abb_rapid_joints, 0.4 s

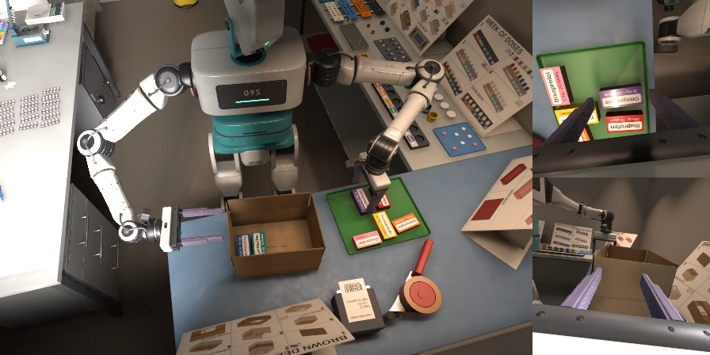R joints 43 60 -65 86 -13 65 -109, 444 -139 162, 2 100 0, 100 -2 -1, 76. L joints 81 81 -91 124 -97 83 -37, 345 351 72, 0 0 -100, -99 -16 0, 108. Torso joints 378. Base. Camera 886 -30 1086, -54 5 -84, 11 99 -1
T_ROB_R: MoveAbsJ [43.4,59.6,-65.4,86.2,-13.3,65.4,-109.2], vmax, fine, tool0;
T_ROB_R: g_MoveTo 76.0;
T_ROB_L: MoveAbsJ [81.0,80.9,-90.9,124.4,-96.6,82.7,-37.0], vmax, fine, tool0;
T_ROB_L: g_MoveTo 107.7;
Set_torso [377.8];
Set_base [0.0,0.0,0.0];

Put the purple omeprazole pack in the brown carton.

T_ROB_R: MoveAbsJ [43.3,59.4,-65.4,86.0,-13.3,65.4,-109.4], vmax, fine, tool0;
T_ROB_L: MoveAbsJ [80.1,79.3,-97.5,122.6,-100.9,76.5,-36.6], vmax, fine, tool0;
Set_torso [379.1];
Set_base [0.1,0.0,0.0];
